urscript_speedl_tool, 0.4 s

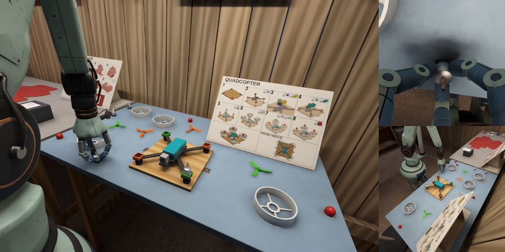R -295 377 492, 0 100 1, 72 1 -69, 16, tips 0 -15 147, 15 8 147, -14 8 147. Base. Camera 406, 3 45 90, 100 -7 0

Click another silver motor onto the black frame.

speedl(in_tool([0.036, 0.041, -0.103, -0.01, 0.00, 0.04]), a=5)
rq_move(253)
set_thumb([0.000, 0.000, 0.000])
set_index([0.000, 0.000, 0.000])
set_middle([0.000, 0.000, 0.000])
set_base([0.000, 0.000, 0.000])
